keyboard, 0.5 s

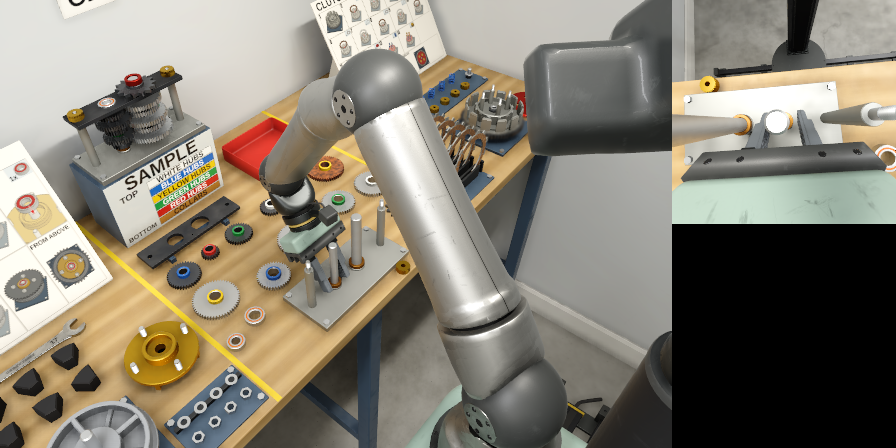R -30 786 663, 38 86 -33, -66 0 -75, 37. Base. Camera 816, -2 70 72, 100 3 0

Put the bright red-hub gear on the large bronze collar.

> a11 r14 w11
